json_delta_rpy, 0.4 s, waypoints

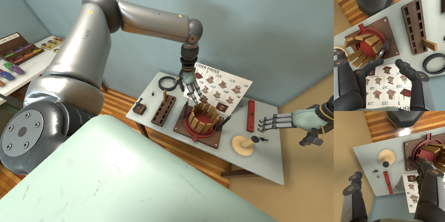R 497 -274 370, -1 0 -100, 0 100 0, 126, tips 0 -75 145, 23 74 147, 0 74 147, -23 74 147. L 553 177 305, -3 -10 -99, 32 94 -10, 26, tips 0 23 145, 23 -100 132, 0 -21 146, -23 -99 132. Base. Camera 115 36 799, 45 28 -85, 52 -85 0

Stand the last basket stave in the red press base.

{"right": {"position": {"x": -0.2, "y": 0.3, "z": 0.0}, "index": {"index_x": 0.0, "index_y": -0.1, "index_z": 0.0}, "middle": {"middle_x": 0.0, "middle_y": -0.1, "middle_z": 0.0}, "ring": {"ring_x": 0.0, "ring_y": -0.1, "ring_z": 0.0}}, "left": {"position": {"x": 36.5, "y": 133.0, "z": -38.1}, "rotation": {"roll": 0.6, "pitch": -0.5, "yaw": 16.6}, "thumb": {"thumb_x": 0.0, "thumb_y": -0.1, "thumb_z": 0.1}, "index": {"index_x": 0.0, "index_y": -4.0, "index_z": -4.0}, "middle": {"middle_x": 0.0, "middle_y": -0.6, "middle_z": -0.8}, "ring": {"ring_x": 0.0, "ring_y": -4.1, "ring_z": -4.0}}}
